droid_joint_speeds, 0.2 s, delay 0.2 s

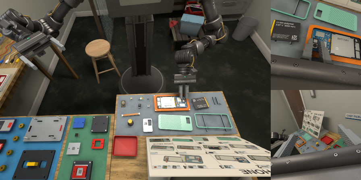R joints 7 51 28 119 -59 18 -112, 498 -366 345, 65 76 -7, 76 -65 2, 110. L joints 21 33 -57 116 23 -70 -141, 545 195 32, 77 -3 -64, -4 -100 0, 17. Torso joints 754. Camera 874 -42 675, -52 -3 -85, 5 100 -6

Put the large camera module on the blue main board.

[0.00, 0.00, 0.00, 0.00, 0.00, 0.00, 0.00, 0.00, 0.01, 0.00, 0.03, 0.05, -0.04, -0.05, 0.01, 0.84, 0.000]
